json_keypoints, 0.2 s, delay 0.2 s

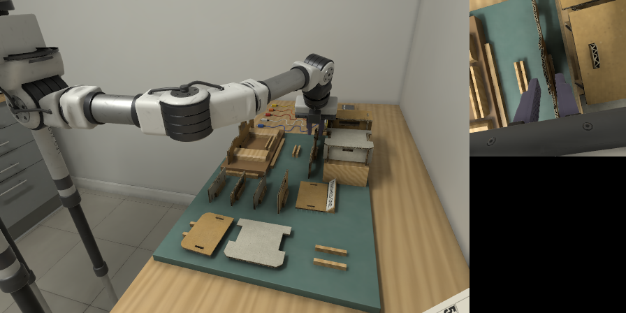R 918 146 112, 16 39 -91, 92 -39 0, 22. Base. Camera 642 -669 481, 3 88 -47, 100 -6 -7
{"arm": {"points": [899.4, 99.7, 221.2, 899.2, 154.4, 112.4, 937.5, 138.4, 112.2]}, "base": [0.0, 0.0, 0.000]}

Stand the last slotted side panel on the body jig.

{"arm": {"points": [899.3, 99.7, 202.9, 899.1, 154.5, 94.1, 937.4, 138.5, 93.9]}, "base": [0.1, 0.1, 0.000]}
